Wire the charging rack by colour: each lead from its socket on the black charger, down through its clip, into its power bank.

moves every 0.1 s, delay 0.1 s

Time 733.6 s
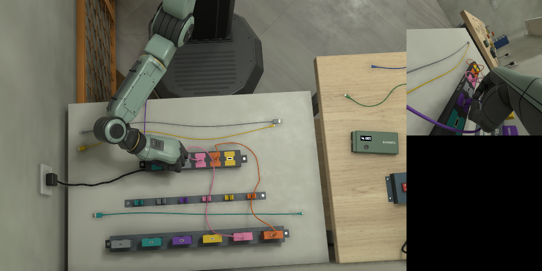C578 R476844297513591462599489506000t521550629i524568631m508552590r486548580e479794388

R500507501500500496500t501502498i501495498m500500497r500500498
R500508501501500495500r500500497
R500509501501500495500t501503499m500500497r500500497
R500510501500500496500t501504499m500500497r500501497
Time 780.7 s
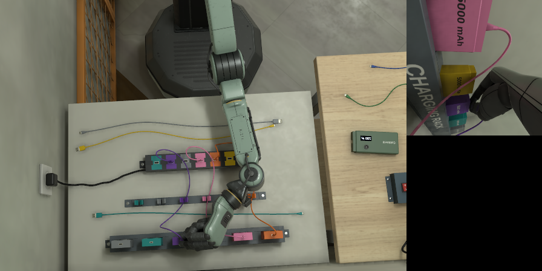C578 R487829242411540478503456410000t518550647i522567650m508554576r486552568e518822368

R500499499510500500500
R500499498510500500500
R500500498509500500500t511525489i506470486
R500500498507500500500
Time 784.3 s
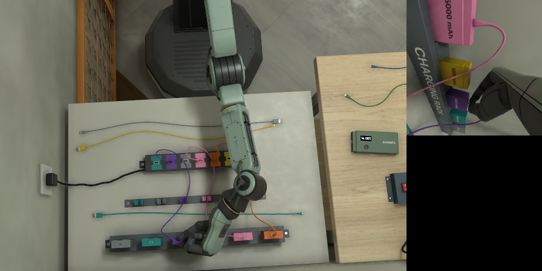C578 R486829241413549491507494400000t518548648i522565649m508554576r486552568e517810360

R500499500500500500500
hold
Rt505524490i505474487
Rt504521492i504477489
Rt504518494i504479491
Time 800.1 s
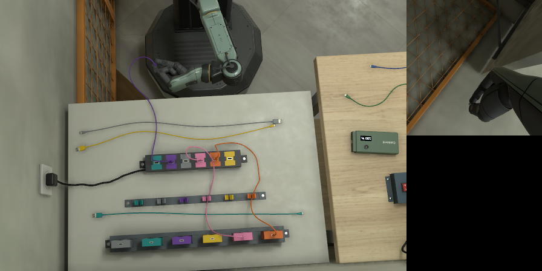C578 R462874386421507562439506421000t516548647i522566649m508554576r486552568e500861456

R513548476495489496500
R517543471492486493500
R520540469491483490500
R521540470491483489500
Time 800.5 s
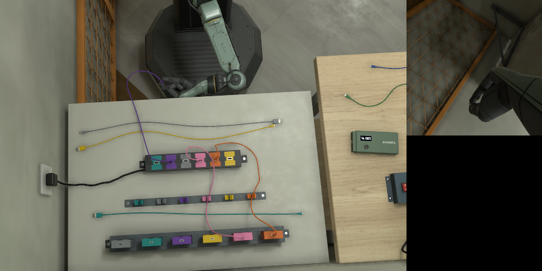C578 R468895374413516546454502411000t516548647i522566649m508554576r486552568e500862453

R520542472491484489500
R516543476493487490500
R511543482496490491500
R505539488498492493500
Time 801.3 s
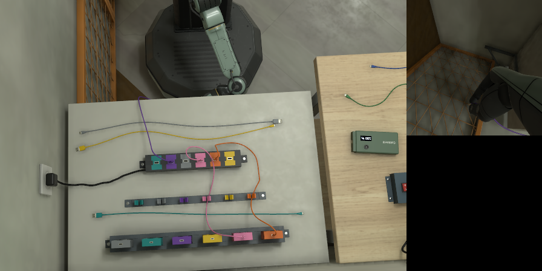C578 R475929359409537519479498402000t516548647i522566649m508554576r486552568e503862448

R497515502501499498500t504513496i502488496
R497511501
R498507500
R499503500
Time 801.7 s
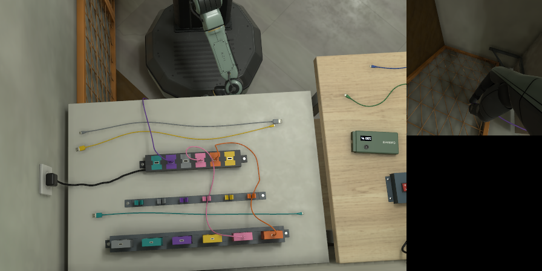C578 R473935360410539518480500402000t516548647i522566650m508554576r486552568e503862446

hold
hold
hold
R498500500
R495500500499500500500
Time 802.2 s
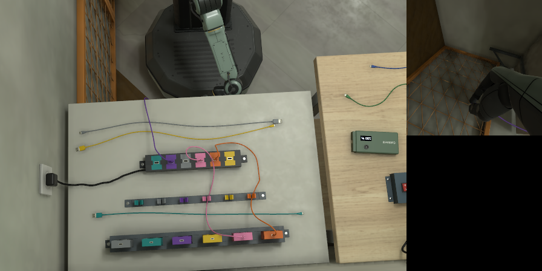C578 R473936360410539518480500402000t516548647i522566650m508554576r486552568e503862446

R492500499498500500500
R489500499497500500500
R485500499496500500500
R483499499496500499500
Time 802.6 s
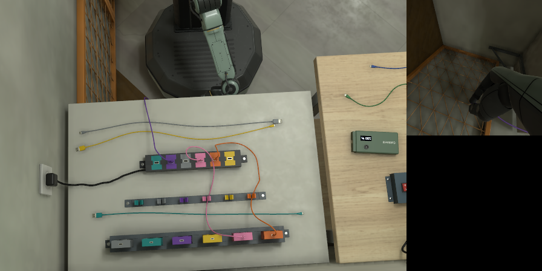C578 R468936359410540517480495402000t516548647i522566650m508554576r486552568e503862448

R482499499496500499500
R482499498495500500500
R483500498495500500500
R483500499495499500500
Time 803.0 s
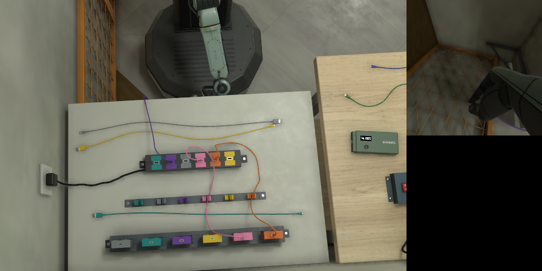C578 R461936359410542515479490403000t516548647i522566650m508554576r486552568e502862450

R485500499496499500500
R488500499497500500500
R491500499498500500500
R494499499498500500500
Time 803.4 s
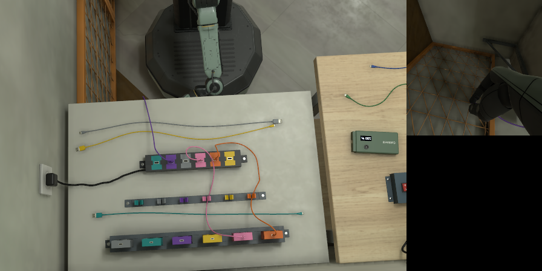C578 R455936358410543512479485403000t516548647i522566650m508554576r486552568e502862451

hold
hold
hold
Rt502507498i501494498
Rt500499500i500499500
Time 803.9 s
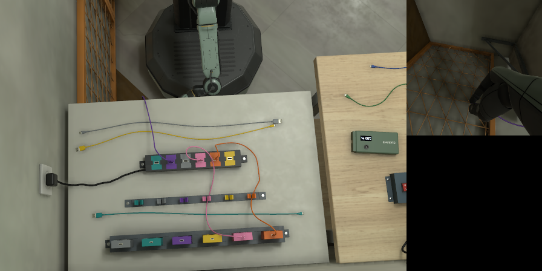C578 R454936358410543512479483404000t516548648i522566650m508554576r486552568e502862451

Ri500501500
hold
Rt501500500i500501500
Rt501499500i500501500
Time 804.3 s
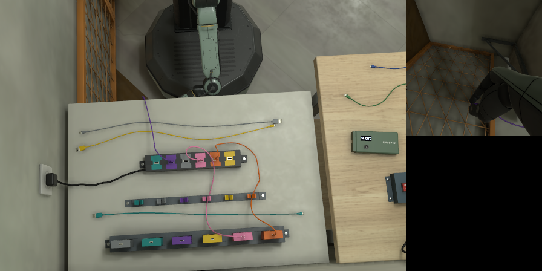C578 R454936358410543512479483404000t516546648i522568650m508554576r486552568e502862451

Rt500495500i499505500m500500501r500500501
Rt502489500i498510499m500499506r500498505
Rt502488501i498511500m500499505r501497508
Rt503491501m500499509r501497508
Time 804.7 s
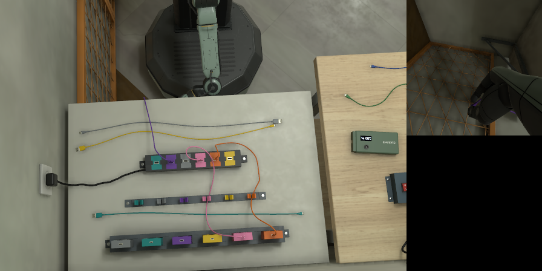C578 R454936358410543512479483404011t518535648i521578650m508553581r486549574e502862451

Rr500499506
Rm499500506r500500504
hold
Rm500500503r500500502
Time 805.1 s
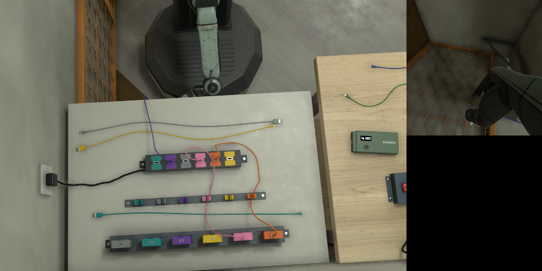C578 R454936358410543512479483404014t519533649i520580650m508552588r487549579e502862451

hold
hold
hold
hold
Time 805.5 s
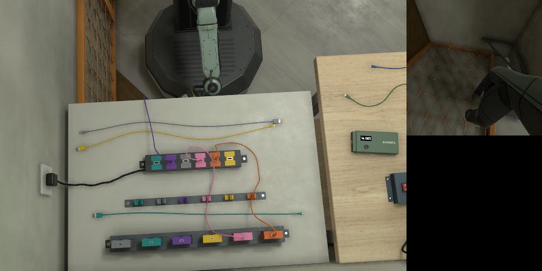C578 R454936358410543512479483404014t519533649i520580650m508552589r486549580e502862451

hold
hold
hold
R501500500
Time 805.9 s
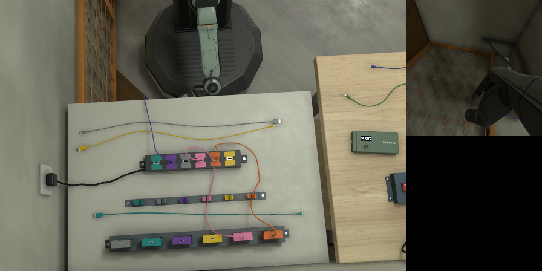C578 R454936358410543512479483404014t519533649i520580650m508552589r486549580e502862451

R503500499
R506500499
R507500499
R507500499
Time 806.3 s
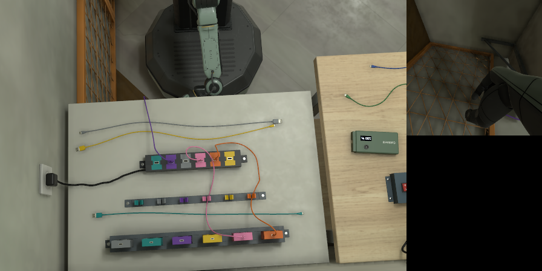C578 R456935357410543512480483404014t519533649i520580650m508552589r486549580e502862451

R508499498
R510498498
R511496498
R511493497
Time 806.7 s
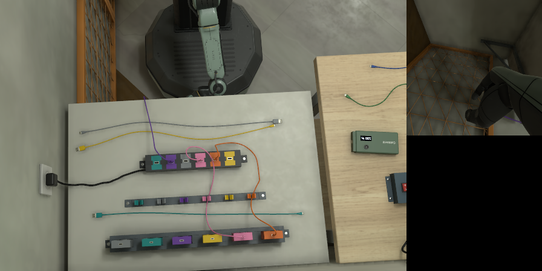C578 R460935357410543512480483404014t519533649i520580650m508552589r486549580e502862450

R511492497
R512492498
R510494499
R506496498
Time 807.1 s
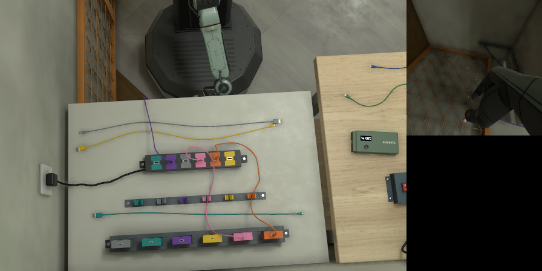C578 R465931356410543512480483404014t519533649i520580650m508552589r486549580e502862450

R503498499
hold
hold
hold
R499499500504498500500
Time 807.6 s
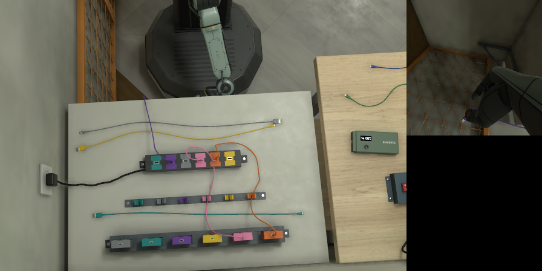C578 R466931355410543512480483404014t519533649i520580650m508552589r486549580e502862450

R498499500508496499500
R497499501514493498500
R497499502519490498500
R497497502520489497500
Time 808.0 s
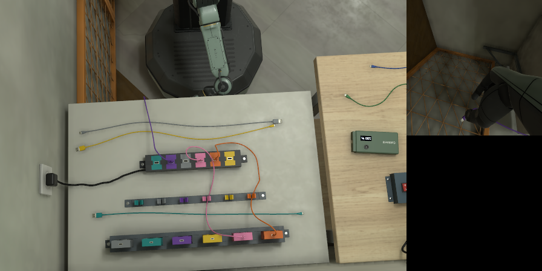C578 R465930356410543512487500401014t519533649i520580650m508552589r486549580e501862455

R496497502520489497500
R496497502520489497500
R496498502520488496500
R496498502519488496500
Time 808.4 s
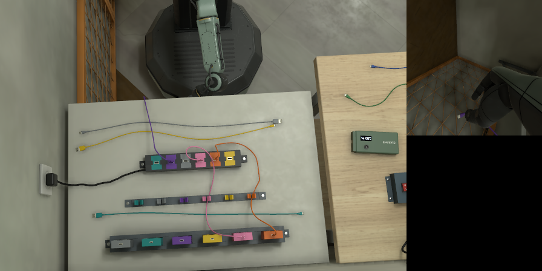C578 R463929357411545509508535407014t519533649i520580650m508552589r486549580e501861459

R496497503518488496500
R496497503518487496500
R496497504518486496500
R496497504518486496500
